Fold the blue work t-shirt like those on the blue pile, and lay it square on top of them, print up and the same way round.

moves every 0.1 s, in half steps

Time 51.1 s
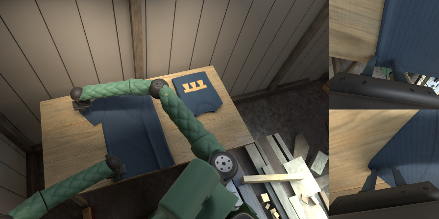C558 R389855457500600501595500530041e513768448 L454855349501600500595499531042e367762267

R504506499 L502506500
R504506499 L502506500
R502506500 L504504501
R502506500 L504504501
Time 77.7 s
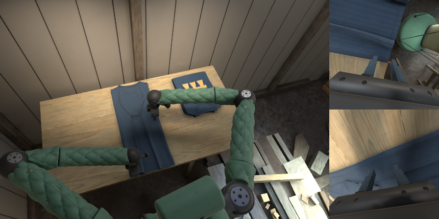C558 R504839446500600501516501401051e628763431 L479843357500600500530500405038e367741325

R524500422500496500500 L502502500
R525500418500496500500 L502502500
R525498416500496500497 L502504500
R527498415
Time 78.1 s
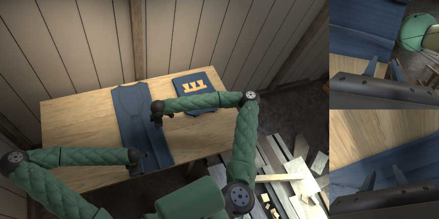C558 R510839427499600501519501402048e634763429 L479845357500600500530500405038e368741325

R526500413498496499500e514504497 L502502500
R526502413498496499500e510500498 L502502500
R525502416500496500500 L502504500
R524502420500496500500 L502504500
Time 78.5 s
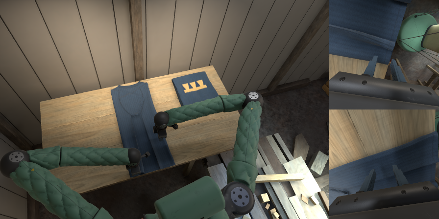C558 R515840410500600501522501402048e638763428 L479845357500600500530500405038e368742326

R522502422498496499497 L502502500
R523504424498496499500 L502502500
R520504429500496500500 L502502500
R519506434500496500500e496510501 L502504500
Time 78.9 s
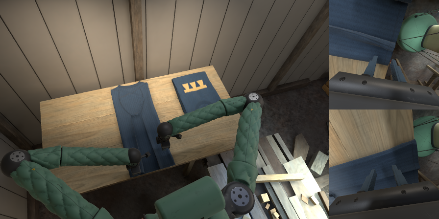C558 R520841392500600501525501403045e639766428 L480847357500600500530500405038e368743327

R518508438e492506502
R516508447500496500500 L502502500
R513508452500496500496 L502502500
R514510455 L502502500
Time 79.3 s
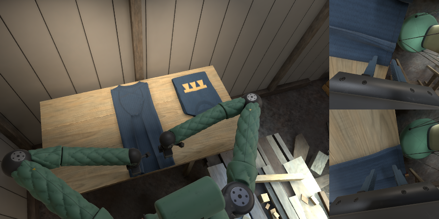C558 R523844382500600501527501404045e638767428 L480847358500600500530500405038e368744327

R512510464500498500495 L501502498
R510510467500496500500 L501502498
R507510471 L502502500
R507510478498498500500
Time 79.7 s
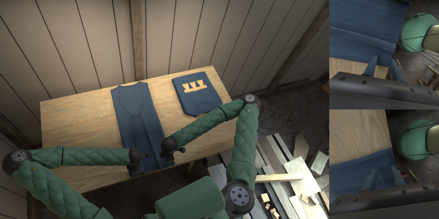C558 R526847375500600501529501404040e636770429 L480848358500600500530500405038e368744328

R506510482 L502500500
R505508486500498500497 L501500498
R503506489500498500497
R501504494
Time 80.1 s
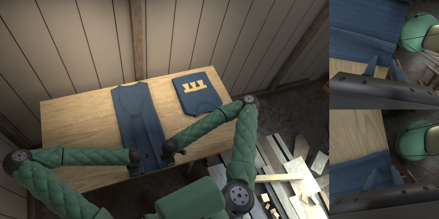C558 R526849372500600500530500405037e636772429 L480849358500600500530500405038e369745328

hold
R501498498
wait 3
L502498500
R502500500
hold
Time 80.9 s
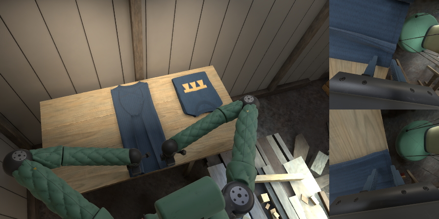C558 R527849372500600500530500405037e637773428 L480849358500600500530500405038e369745328

R501498498
hold
hold
R500500500502500500503 L500500500500500502503
R498504500e497496503 L500506500
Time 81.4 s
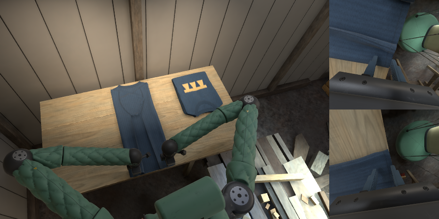C558 R527849372500600500530500405037e636773428 L480849358500600500530500405038e369745329

R499506502 L500508500
R499506502 L498508500
R499508502 L498508500
R497506503 L498508500
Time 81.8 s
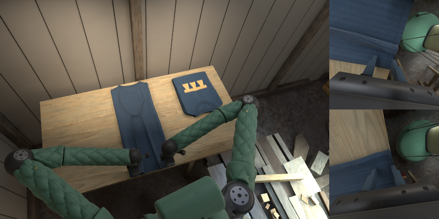C558 R526852373500600500530500405040e636773429 L480852359500600500530500405041e369746329

R497506503 L498508500
R498506500 L498508500
R500508500 L500508500
R501508498 L501506498
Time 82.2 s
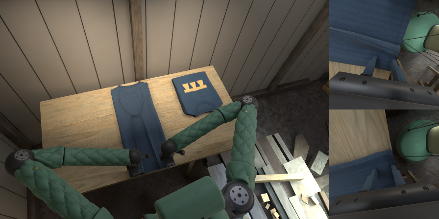C558 R526854374500600501530501405040e635774429 L479854359500600500530500405041e369748329

R501506498 L501506498502500500500
R501506498 L500506500
R501506498 L500508498
R500506498 L501508498500500500497
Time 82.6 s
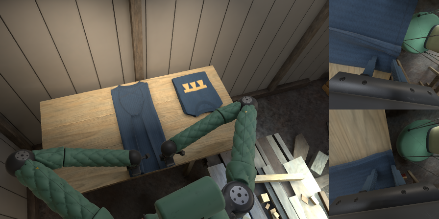C558 R526855374500600501530501405040e636775428 L479855359500600501530501405041e369749329

R500508498 L501508498500500500490e504500507
R501496498 L500498498500500500490e500502500
L500496500500500500509
hold
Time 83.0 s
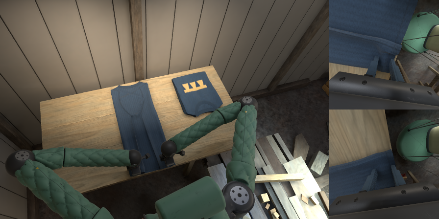C558 R526855374500600500530500405040e635775428 L479855359500600500530500405031e369749329

hold
hold
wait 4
R500500498 L501502498
hold
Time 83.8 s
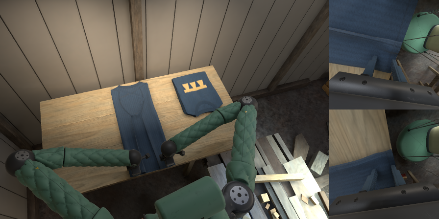C558 R526855374500600501530501405040e635776428 L480856359500600500530500405040e369749329

R500502500
L500502498
R501502498
R500502498500500500496 L500504498500500500496
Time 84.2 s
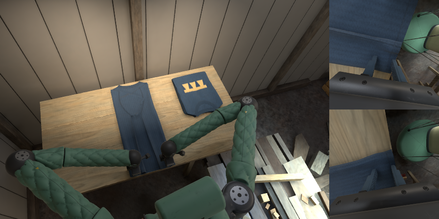C558 R526856374500600500530500405040e635776428 L479856359500600500530500405040e369749329

R500502500 L500504500
R500502502500500500492 L500502500500500502492
R499502502 L499502502
R499504502500500500497 L499504502500500500497
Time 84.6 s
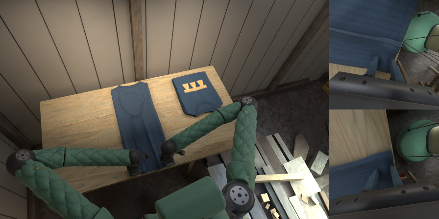C558 R526856374500600500530500405029e636776428 L479856360500600500530500405030e369749330

R499502504 L499504502
R499502504502500500497 L499502502500500500497
R499504504 L499502504
R499504502500500500496 L499502504502500500496
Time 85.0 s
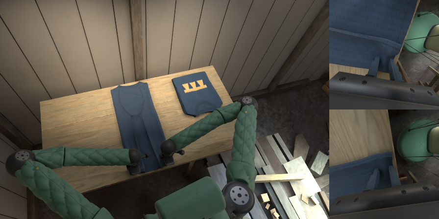C558 R525856375500600500531500405023e635776428 L479856360500600500530500405023e369749330

R499502504
R501502504500500500497 L500504502500500502496
R500504502 L499502502
R500504502502500500496 L499502502500500500497
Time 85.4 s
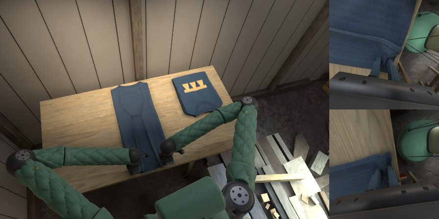C558 R525856376500600500531500405020e636776428 L479856361499600500530500405019e369749330

R499502504 L499504502
R499502502500500500496 L499502502502500500496
R499504502 L499502504
R500504502500500500496 L499502504500500500497
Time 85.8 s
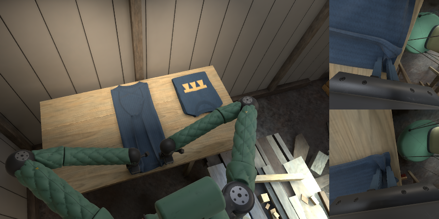C558 R525856377500600500531500405012e636775428 L478856362500600500530500405011e369749329

R499502504
R499502504500500500494 L499504502500500502495
R500504502500500500494 L499504504502500501495
R500504502 L499502504
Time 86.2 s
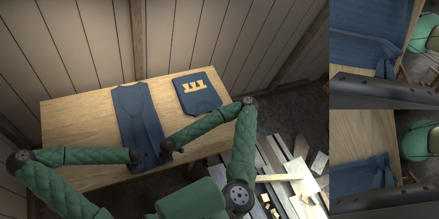C558 R525856377500600500531500405007e636775428 L478856363500600501530501405004e369749330

hold
L500502500500500500500
R500502500 L500504500
L500504500
L500502500
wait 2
L501502498500500500508
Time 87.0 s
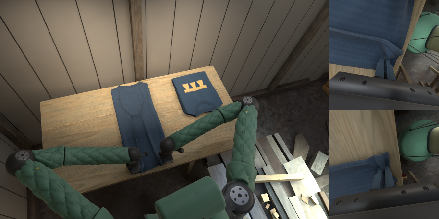C558 R524856378500600500531500405007e636775428 L478856363500600500530500405004e369749330

L502500493500500500514
L502500493
L502502493500500500508
L502502491
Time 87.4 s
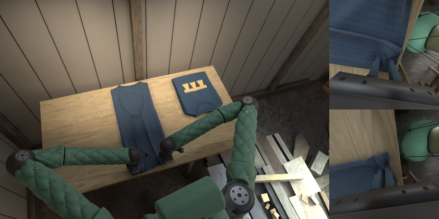C558 R524856378500600500531500405007e636775428 L479856362500600500530500405024e369749330

L502500491500500500506
L504502491
L504502491500500500507
L503500489
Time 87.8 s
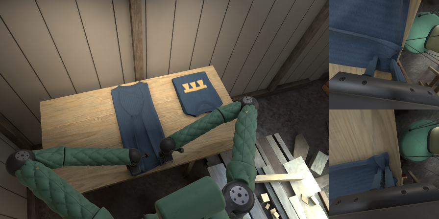C558 R524856378500600500531500405007e636775428 L479856361500600500531500405036e369750330

L502502491500500500506
L502502491
L504502491
hold
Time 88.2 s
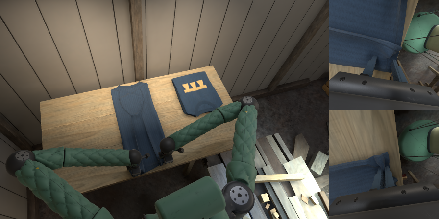C558 R524856378500600500531500405007e636775428 L479856360500600500531500405042e369750329

L501500496
hold
L501500496500500500504
L500494498
L496486499
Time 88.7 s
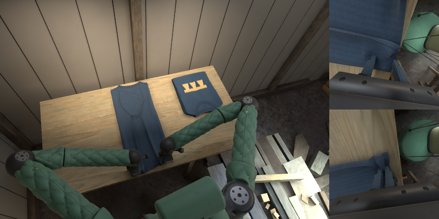C558 R524856378500600500531500405007e636775428 L479855359500600500531500405046e369750329

L490482502
L489484505
L489490507
L491496506500500500503
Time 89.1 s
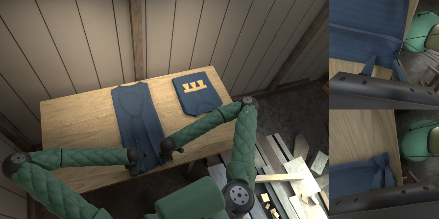C558 R524856378500600500531500405007e636775428 L477852361500600500531500405046e367748326

L495498503
hold
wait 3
L500498500
L499498502
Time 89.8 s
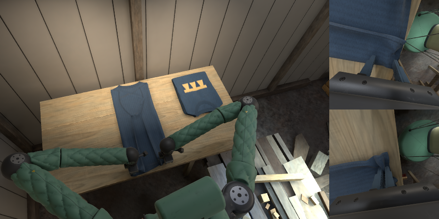C558 R524856378500600500531500405007e636775428 L476852361500600500531500405049e367748326

L498500507
L498500507
L499502504
L499506502500500500497
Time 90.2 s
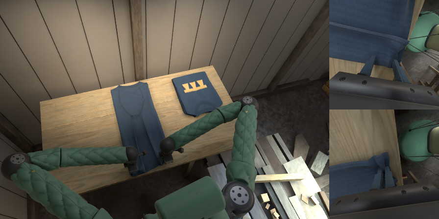C558 R524856378500600500531500405007e636775428 L475853363500600500531500405049e367748325

L500508500500500500496
L501508498502500500509
L501508498
L500508500500500500500
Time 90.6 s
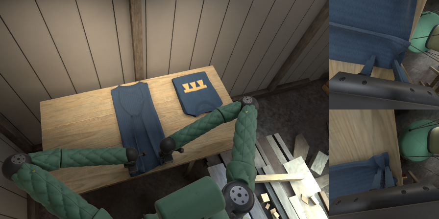C558 R524856378500600500531500405007e636775428 L475855363500600501531500405048e366750326

L500508500
R501498498 L501498498
hold
hold
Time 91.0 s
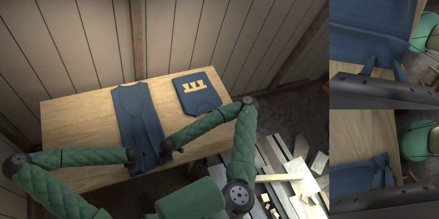C558 R524855378500600500531500405007e636775428 L475856363500600500531500405048e366750326

hold
L500498498
hold
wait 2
L502502500
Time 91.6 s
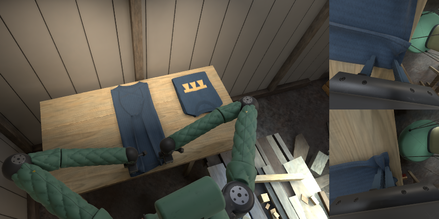C558 R524855378500600500531500405007e636775428 L475855363500600500531500405048e366750326

hold
L500502498
L500504498
hold
L500504500500500500497
hold
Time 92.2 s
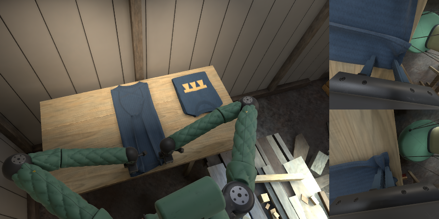C558 R525855378500600500531500405007e636775428 L475856363500600500531500405048e366750326

L500504500500500500493
L499506502
L499504502500500500497
L499504502
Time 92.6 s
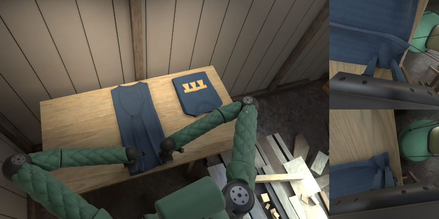C558 R525855378500600500531500405007e636775428 L475856363501600500531499405038e366750326

L500504502502500501497
L500504502
L500504502500500500496
L499504504
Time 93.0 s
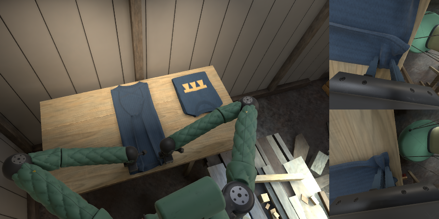C558 R524855378500600500531500405007e636775428 L475856364500600500531500405032e366750326

L499504502500500500497
L499504502
L500504502502500500497
L500504502
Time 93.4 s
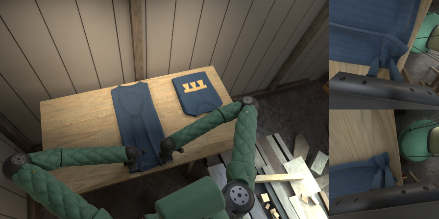C558 R524855378500600500531500405007e636775428 L475856365500600500531500405026e366750326

L498504500500500500496
L499504502
L500504502500500500497
L500504502
